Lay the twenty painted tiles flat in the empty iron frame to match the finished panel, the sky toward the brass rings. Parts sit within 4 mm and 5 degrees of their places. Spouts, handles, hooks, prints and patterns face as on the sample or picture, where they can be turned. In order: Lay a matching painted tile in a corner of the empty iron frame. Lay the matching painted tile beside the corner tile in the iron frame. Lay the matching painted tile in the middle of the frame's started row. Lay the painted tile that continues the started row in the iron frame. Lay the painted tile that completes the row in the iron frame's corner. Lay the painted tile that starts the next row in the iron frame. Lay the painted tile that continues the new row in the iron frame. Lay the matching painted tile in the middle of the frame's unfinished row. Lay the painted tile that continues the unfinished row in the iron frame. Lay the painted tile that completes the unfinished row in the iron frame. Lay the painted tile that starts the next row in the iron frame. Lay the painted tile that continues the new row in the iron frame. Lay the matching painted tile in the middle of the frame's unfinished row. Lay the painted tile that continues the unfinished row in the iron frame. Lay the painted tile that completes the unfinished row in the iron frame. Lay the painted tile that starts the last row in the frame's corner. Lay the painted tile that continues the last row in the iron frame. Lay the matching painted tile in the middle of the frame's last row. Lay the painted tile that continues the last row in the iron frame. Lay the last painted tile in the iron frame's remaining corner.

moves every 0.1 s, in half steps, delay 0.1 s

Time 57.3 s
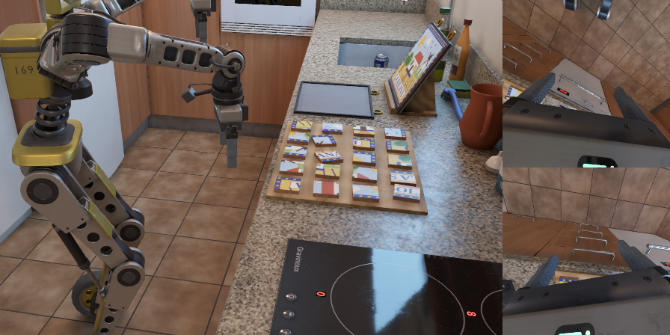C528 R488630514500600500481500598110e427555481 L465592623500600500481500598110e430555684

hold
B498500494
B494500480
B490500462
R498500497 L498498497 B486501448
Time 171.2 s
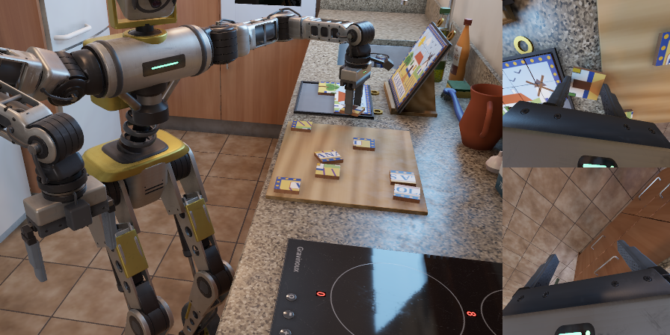C528 R431629415500600500572500569110e370555449 L575633599502600501441502420055e525585647

L471506612504574499500
L472508614502574499500
L471508612501574497500
L473510611502572496500e419508522
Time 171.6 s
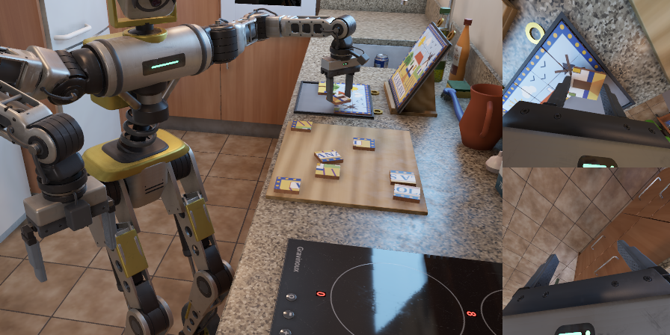C528 R431630415500600500572500569110e370555448 L568634625504600501407505463055e506587658

L475510600502566496500e431508515
L480510585501558497500e448508508
L485508560502542499500
L492506534502524499500
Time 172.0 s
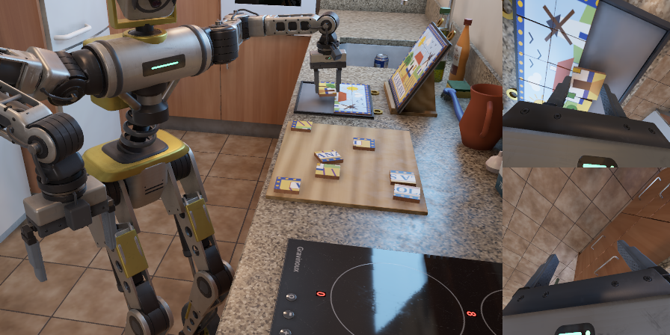C528 R431629415500600500572500569110e370555449 L563637645507600499401507509055e490589661

L497502514502510499500
hold
L500500500
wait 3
L502506499
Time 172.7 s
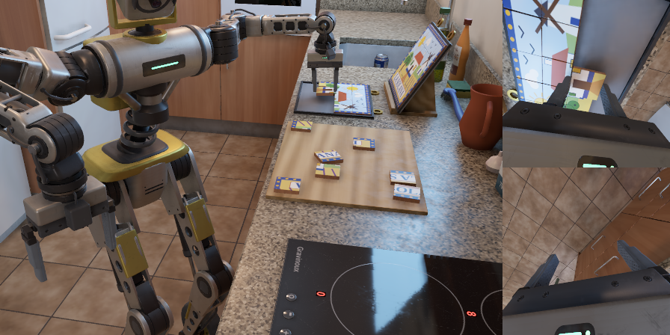C528 R431629415500600500572500569110e370555449 L562637648508600499402508516055e488589662

L502512499499502498500
L502514499
L500516500
L503512501
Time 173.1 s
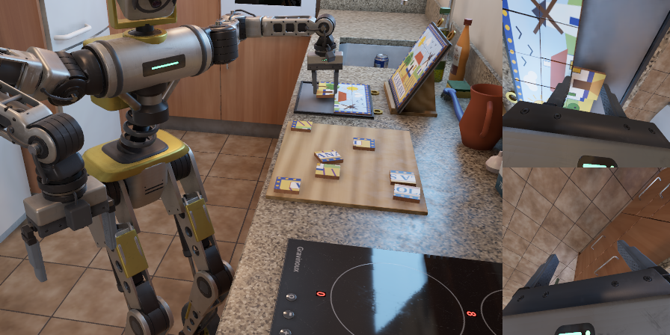C528 R431629415500600500572500569110e370555449 L563639648508600499402508517055e487590661

L504508502
L504504502
hold
hold
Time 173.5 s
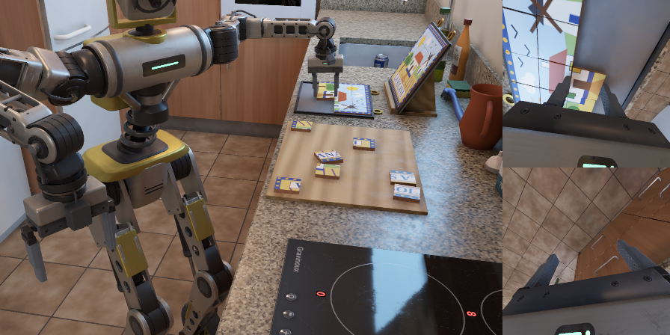C528 R431629415500600500572500569110e370555449 L563641649508600499402508517055e488590661

L500500500500500500512
hold
hold
hold
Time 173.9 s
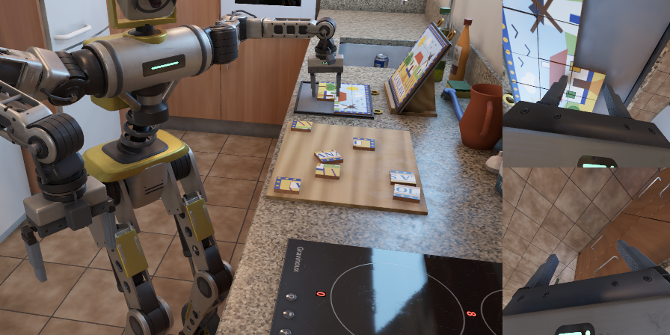C528 R431629415500600500572500569110e370555449 L563641649508600499402508517067e488590661

L500496500
L500482500
L499468496e504500499
L496466476
L493472449
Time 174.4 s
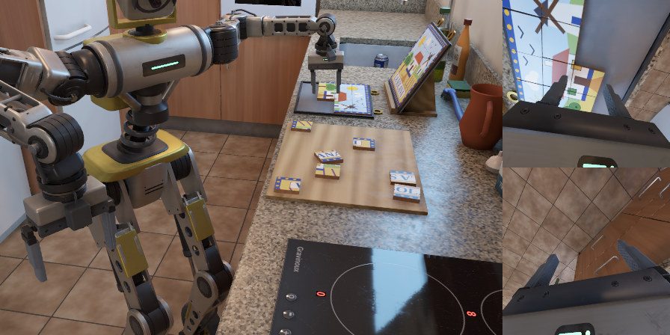C528 R431629415500600500572500569110e370555449 L563638648508600499402508517067e488590661

L490480413499500503500
L487486386e537494495
L485492376499500503500e545498492
L484496371499502503500e559500487
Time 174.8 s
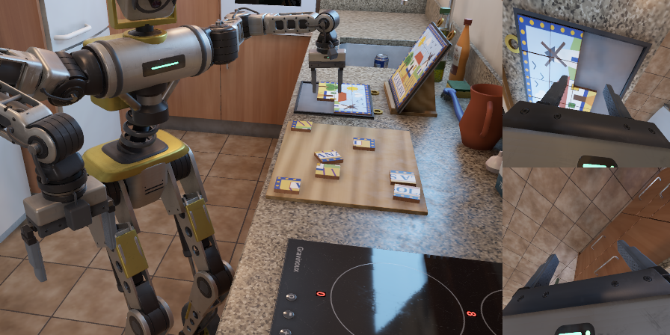C528 R431630415500600500572500569110e370556449 L561633631507600499402507517067e492588661

L485500368499502503500e573490483
L483502370e586492470
L485498368499500503500e598492459
L486498370499500503500e605486445
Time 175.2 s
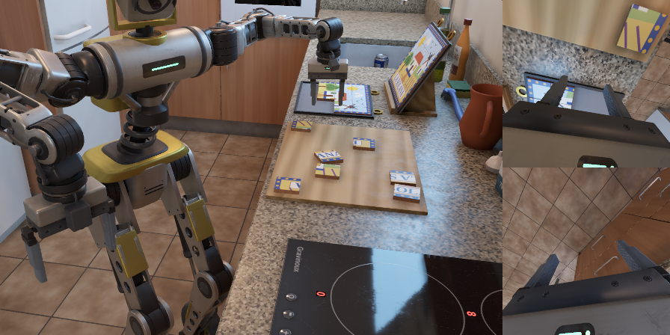C528 R431630415500600500572500569110e370555449 L557632602505600499402506518067e508587657

L484502371
L484500371499502503500
L483502370
L485504368499500503500
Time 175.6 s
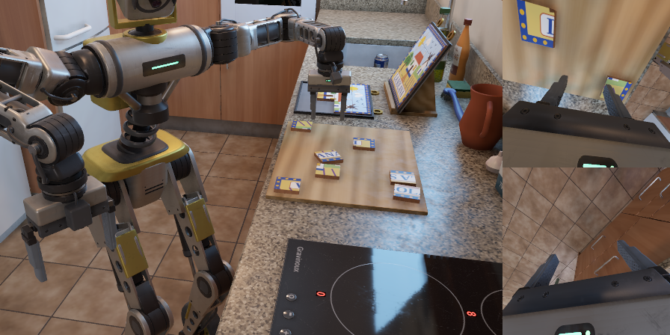C528 R431629415500600500572500569110e370555449 L554632573504600500402503519067e532584642

L485506368
L485508368498502501500
L484510371499502503500e550492376
L485510376e535488376
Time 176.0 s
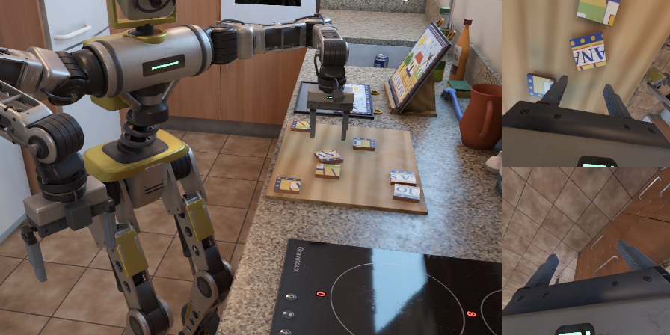C528 R431629415500600500572500569110e370555449 L550634544502600500402502519067e549583616

L488510391498502501500e522496395
L490508413
L494506444
L497504473
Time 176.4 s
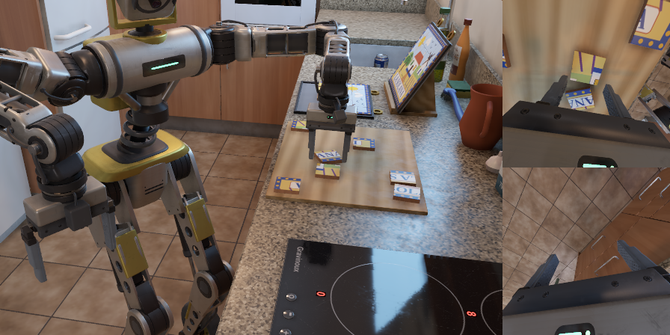C528 R431629415500600500572500569110e370555449 L547636520500600501402500520067e555582591

L499502491
hold
hold
hold
hold
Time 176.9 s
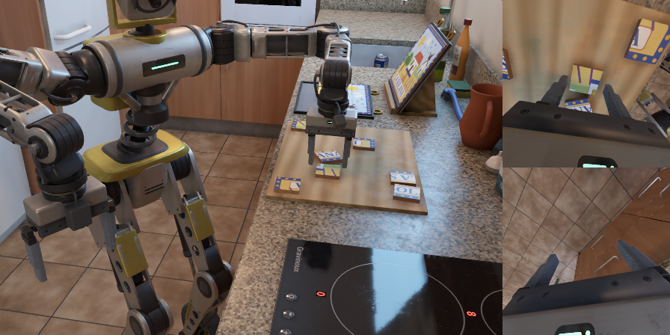C528 R431629415500600500572500569110e370555449 L547636516500600500402500520067e555582588

L504510499
L504520499501500502500
L503520501
L502514499
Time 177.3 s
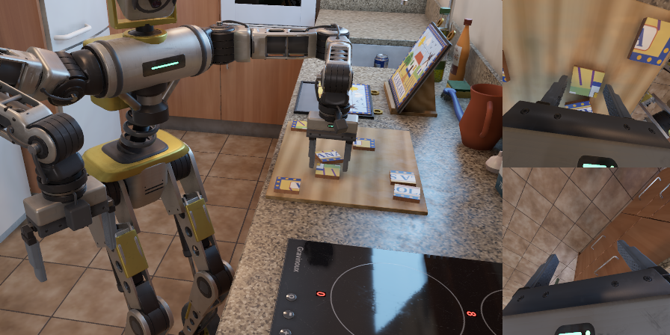C528 R431629415500600500572500569110e370555449 L547639516500600500402500520067e555583588

L500508500
hold
hold
hold
L500500500500500500481
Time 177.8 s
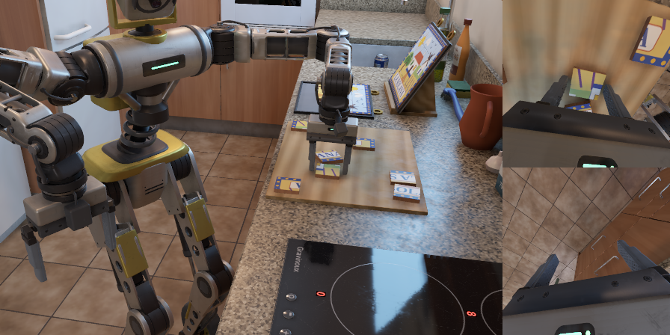C528 R431629415500600500572500569110e370555449 L547641516500600500402500520067e555584588

hold
hold
hold
L500492500
L500478500
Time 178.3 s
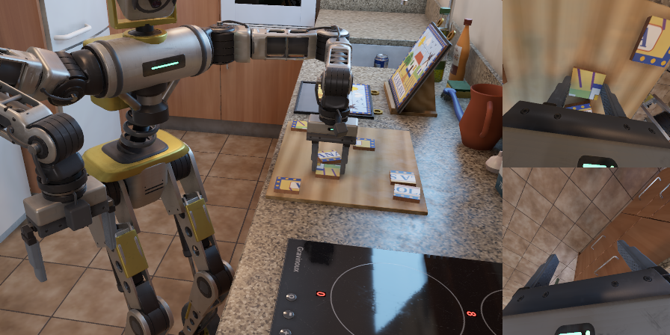C528 R431629415500600500572500569110e370555449 L547641516500600500402500520055e555584588

L501470504498502501504
L503472515500504500500
L504478538500514500500
L507484572501528502500
